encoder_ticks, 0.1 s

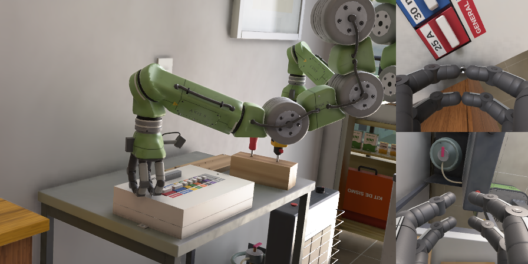R joints 26 -20 80 55 117 151 -99, 439 -372 965, 0 0 -100, -98 -18 0, 14, tips 19 -15 146, 18 15 147, -18 15 147, -18 -16 147. L joints 41 -18 71 55 127 138 56, 385 465 912, 0 0 -100, -86 51 0, 5, tips 18 11 130, 18 -10 131, -18 -8 130, -18 8 130. Torso joints 752. Base. Camera -371 1343 1313, 57 -80 -21, -80 -59 8
2343,1817,2954,2670,3378,3770,920,14,19,-15,146,18,15,147,-18,15,147,-18,-16,147,2520,1844,2851,2678,3498,3620,2681,5,18,11,130,18,-10,131,-18,-8,130,-18,8,130,752,0,0,2048

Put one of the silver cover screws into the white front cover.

2343,1817,2955,2670,3378,3770,920,14,19,-15,146,18,15,146,-18,16,147,-18,-15,147,2520,1843,2851,2679,3499,3619,2681,11,18,16,130,18,-15,131,-18,-14,130,-18,13,130,752,0,0,2048
